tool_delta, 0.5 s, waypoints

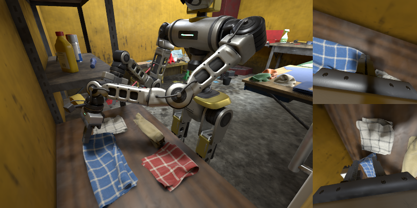R -225 298 611, -30 85 -43, 76 49 43, 41. L -282 382 447, -32 91 -26, -59 2 80, 3. Base. Camera 1269, -1 46 89, 100 2 0

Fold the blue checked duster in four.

R500500500 L516472454502506497498 B500500500
